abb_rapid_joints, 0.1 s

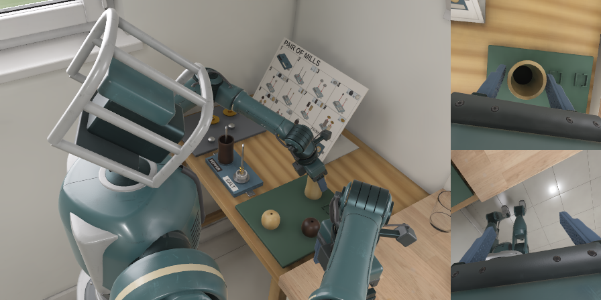R joints -15 130 36 122 -49 82 -133, 333 -250 325, 0 0 -100, 0 -100 0, 110. L joints 84 41 -99 92 -119 64 65, 578 204 76, 43 3 -90, 9 -100 1, 67. Torso joints 447. Base. Camera 15 -558 977, 25 71 -66, 95 -32 2
T_ROB_R: MoveAbsJ [-14.5,130.2,35.8,121.9,-48.9,82.1,-133.0], vmax, fine, tool0;
T_ROB_R: g_MoveTo 110.0;
T_ROB_L: MoveAbsJ [83.9,40.9,-99.2,92.4,-118.6,64.4,65.3], vmax, fine, tool0;
T_ROB_L: g_MoveTo 66.8;
Set_torso [447.1];
Set_base [0.0,0.0,0.0];

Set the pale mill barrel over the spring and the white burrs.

T_ROB_L: MoveAbsJ [84.0,41.0,-99.2,92.5,-118.6,64.5,65.3], vmax, fine, tool0;
T_ROB_L: g_MoveTo 26.8;
Set_base [0.0,0.1,0.0];
